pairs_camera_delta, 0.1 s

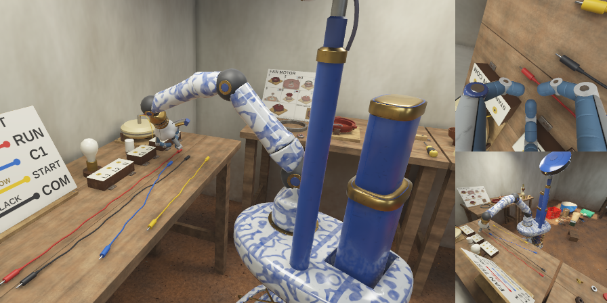R -222 -29 1312, 19 52 83, -29 84 -46, 22, tips 0 -19 133, 16 9 133, -16 9 132. Base. Camera 542, 3 -92 -39

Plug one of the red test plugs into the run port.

position x=+0 y=+3 z=+2 rotation rx=+0.0 ry=-0.1 rz=+0.0 grip=+1 thumb thumb_x=+0 thumb_y=+0 thumb_z=+0 index index_x=+1 index_y=+0 index_z=+0 middle middle_x=-1 middle_y=+0 middle_z=+0 | base forward=+0 left=+0 turn_left=+0.0
